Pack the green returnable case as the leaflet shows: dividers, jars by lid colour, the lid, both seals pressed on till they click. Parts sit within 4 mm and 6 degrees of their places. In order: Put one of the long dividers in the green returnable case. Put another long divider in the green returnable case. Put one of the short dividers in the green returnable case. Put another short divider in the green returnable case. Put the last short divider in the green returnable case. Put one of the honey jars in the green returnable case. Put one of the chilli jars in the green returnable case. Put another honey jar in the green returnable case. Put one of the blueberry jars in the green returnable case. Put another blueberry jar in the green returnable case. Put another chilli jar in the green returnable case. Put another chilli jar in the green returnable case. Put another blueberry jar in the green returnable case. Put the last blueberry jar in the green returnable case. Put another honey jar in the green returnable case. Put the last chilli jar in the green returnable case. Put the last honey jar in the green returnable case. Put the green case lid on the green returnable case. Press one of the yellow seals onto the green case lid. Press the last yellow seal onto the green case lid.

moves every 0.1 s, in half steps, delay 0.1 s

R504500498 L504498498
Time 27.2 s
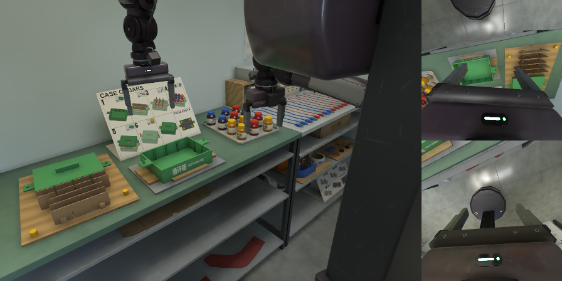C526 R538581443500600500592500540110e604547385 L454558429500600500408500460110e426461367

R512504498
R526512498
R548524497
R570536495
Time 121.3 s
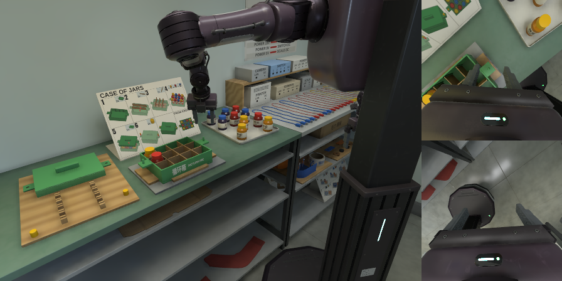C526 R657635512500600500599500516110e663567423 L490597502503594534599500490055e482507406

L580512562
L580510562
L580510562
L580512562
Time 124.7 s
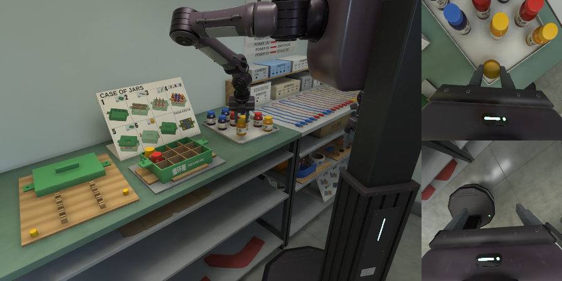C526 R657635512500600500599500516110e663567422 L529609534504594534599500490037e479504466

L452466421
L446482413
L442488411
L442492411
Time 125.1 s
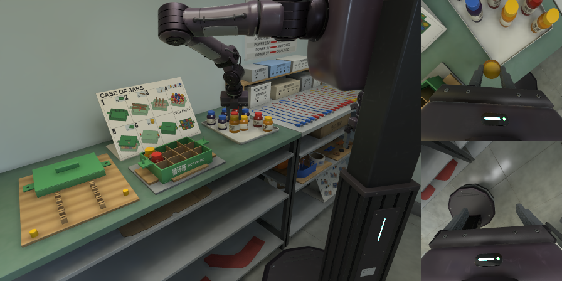C526 R657635512500600500599500516110e663567422 L518601518504594534599500490037e474502441

L441492413
L436492416
L432492418
L430492422
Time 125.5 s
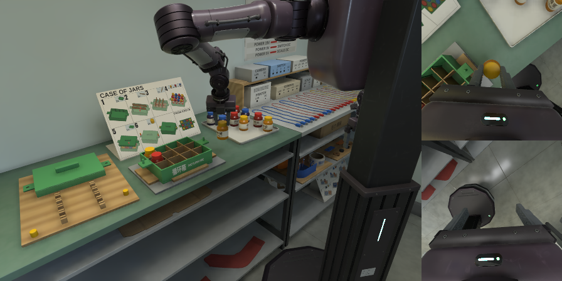C526 R657635512500600500599500516110e662567423 L504599499504594534599500489037e481504409

L427492425
L425492426e552490435
L424490427
L422490428
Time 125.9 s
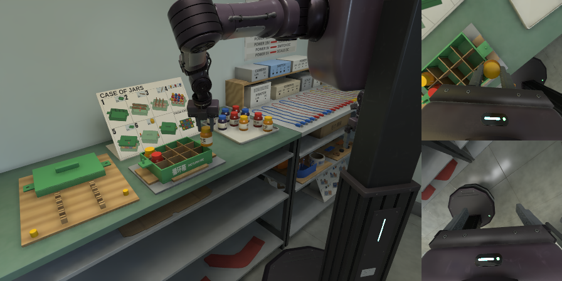C526 R657635512500600500599500516110e662567423 L488598482504594534599499490037e493501391

L420492429e527482474
L421492431e523492479
L420490433
L425492438
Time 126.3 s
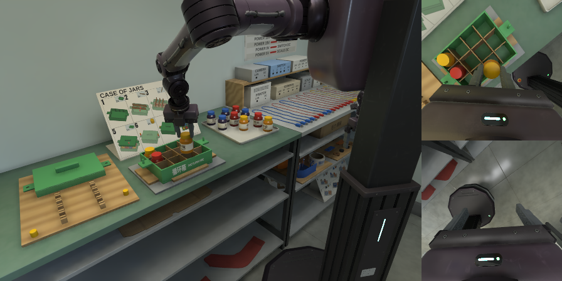C526 R657635512500600500599500516110e662567423 L469596466504594534599499490037e500498384

L431492446
L450492461e498496501
L469494475
L486496487
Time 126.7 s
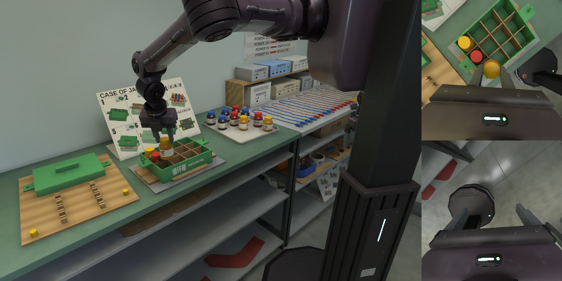C526 R657635512500600500599500516110e662567423 L454595454504594534599499490037e500495384

hold
hold
hold
L503510501501500502500
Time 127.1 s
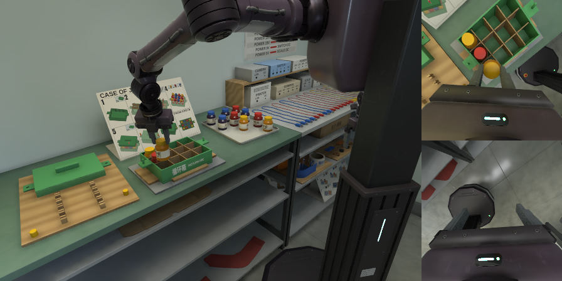C526 R657635512500600500599500516110e662568423 L452595453504594534599500490037e500495384

L502524504
L501528502
L502530499
L504534498
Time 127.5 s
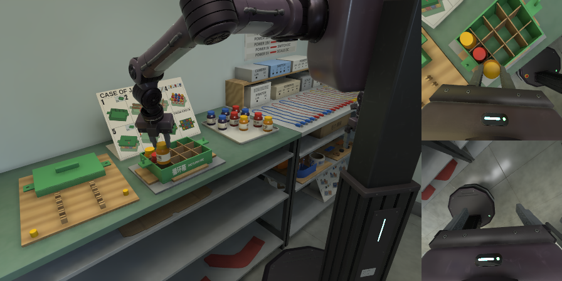C526 R657635512500600500599500516110e662568423 L452600453504594534599500490037e498496385

L504538498e490520507
L502542499
L502542499
L502534499
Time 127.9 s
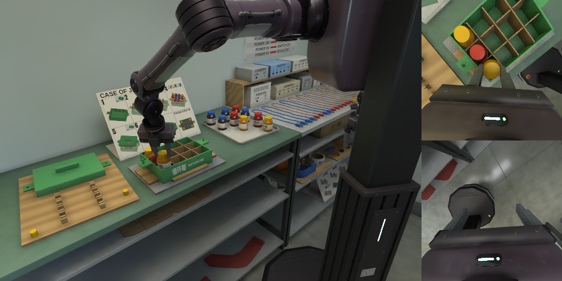C526 R657635512500600500599500516110e662567423 L452609453503594534599500490037e496500388

L502520499
L504508498
hold
hold
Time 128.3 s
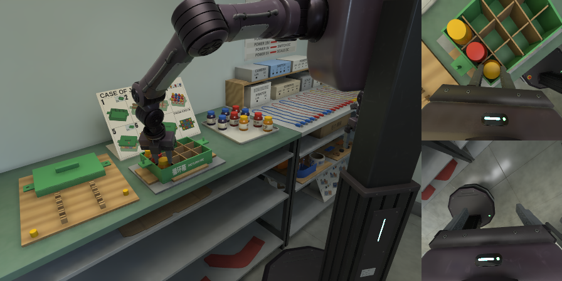C526 R657635512500600500599500516110e662567423 L452614453503594534599500490037e494502389

hold
L502498499
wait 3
L502498499501500502512
hold
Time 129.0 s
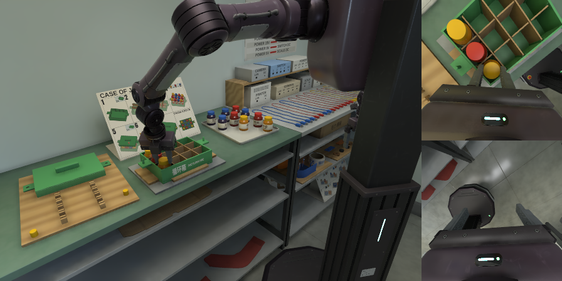C526 R657635512500600500599500516110e662567423 L452614453503594534599500490037e494502389

L502498499500500500500
hold
hold
L502484499
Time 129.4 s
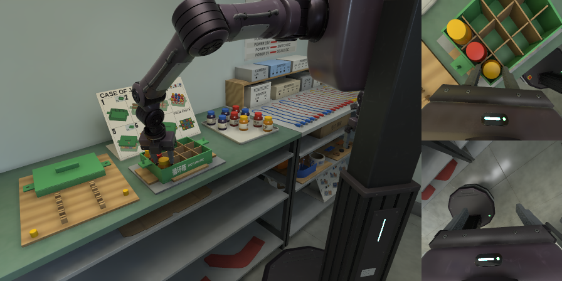C526 R657635512500600500599500516110e662567423 L452614453503594535599500490049e494502389

L503466501
L507444505
L511426512e519478484
L517424527e515482485
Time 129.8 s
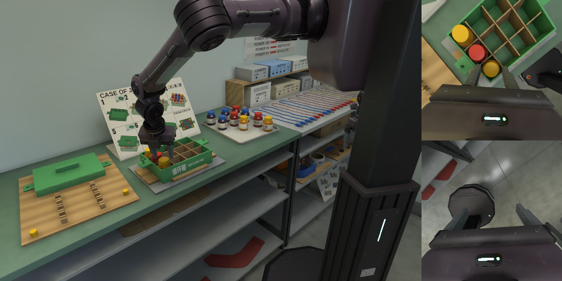C526 R657635512500600500599500516110e662567423 L453607454503594535599500490049e496499387

L526434545e506492495
L534452566
L543470582
L549488590
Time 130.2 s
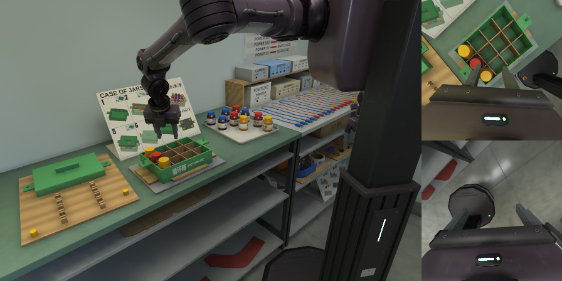C526 R657635512500600500599500516110e662567423 L458593464503594535599501490049e497496386

L551502593e461518538
L548508592e457520552
L549508590e456516559
L549508590e455514566
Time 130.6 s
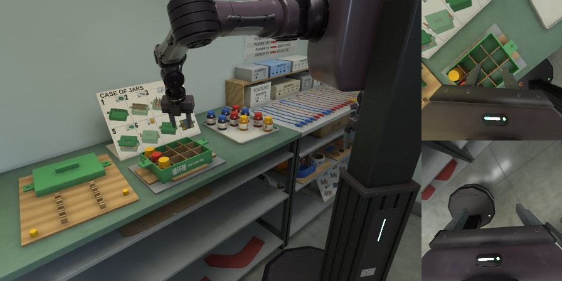C526 R657635512500600500599500516110e663567423 L468593484503594534599500490049e489499395

L550510591e457512577
L550510591
L549510590
L548510588
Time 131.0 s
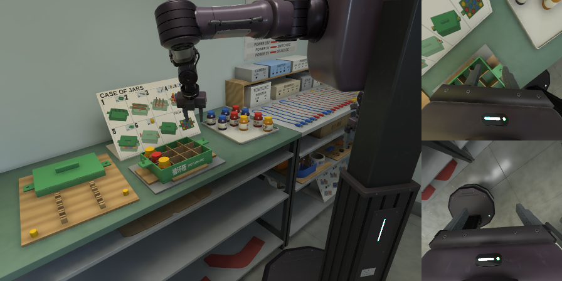C526 R657635512500600500599500516110e663567423 L479596505503594534599500490049e479502412

L548512588500500500506
L547514590
L545514591
L545514591e501504610
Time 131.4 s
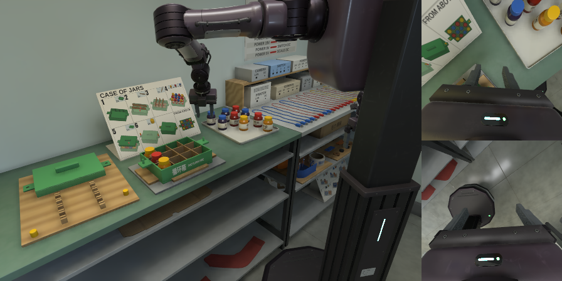C526 R657635512500600500599500516110e663567423 L489599525503594534599500490049e474503435

L544516590
L544516590
L546518589
L543516586
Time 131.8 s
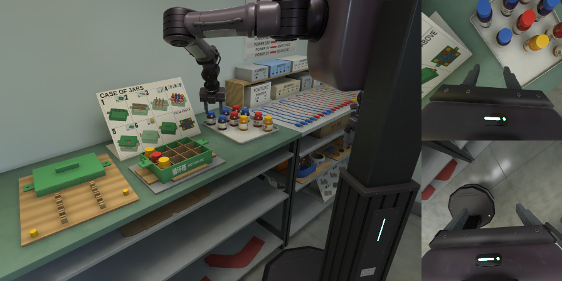C526 R657635512500600500599500516110e663567422 L499603546503594534599500490055e476505458

L537518580
L530514561
L520508539
L509502518
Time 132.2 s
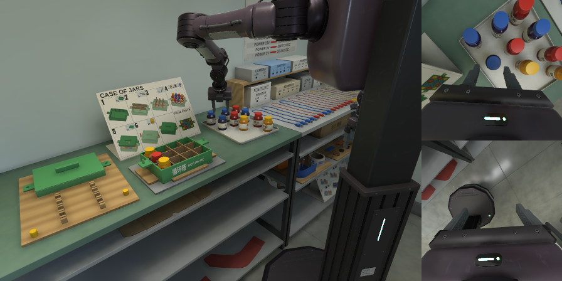C526 R657635512500600500599500516110e663567422 L507608564503594534599500490055e484508477

L505498504
hold
hold
hold
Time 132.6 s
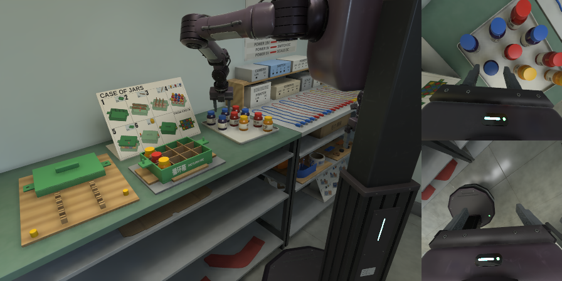C526 R657635512500600500599500516110e663567422 L508608566503594534599500490055e485509479

hold
L501498497
hold
L501498497
hold
L501498497
hold
L502502499
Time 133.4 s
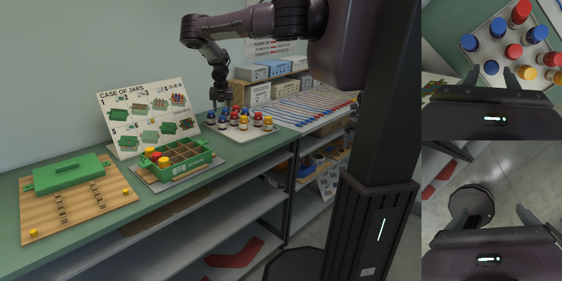C526 R657635512500600500599500516110e663567422 L508608566503594534599500490055e485509479

L502516499
L501530497
L501536497
L502532499500500500460
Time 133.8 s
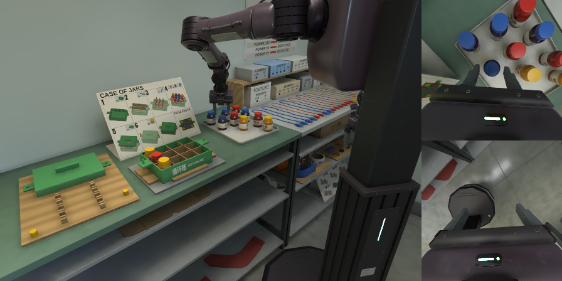C526 R657635512500600500599500516110e663567422 L508613566503594534599500490055e486511480

L504518498502500499460
L502506499502500499460
hold
hold
